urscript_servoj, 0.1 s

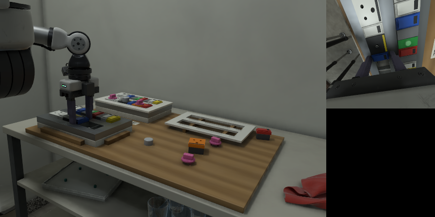R joints -101 104 90 136 80 80 -133, 522 180 70, 0 0 -100, 99 16 0, 54. Torso joints 633. Base. Camera 70 -532 339, 73 62 -27, 66 -75 5
servoj([-1.7621, 1.8129, 1.5715, 2.3713, 1.4004, 1.3987, -2.3217])
rq_move(131)
set_torso([0.633])
set_base([0.000, 0.000, 0.0000])

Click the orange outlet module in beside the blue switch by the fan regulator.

servoj([-1.7634, 1.8171, 1.5624, 2.3700, 1.3908, 1.4028, -2.3205])
set_base([0.000, 0.000, -0.0001])
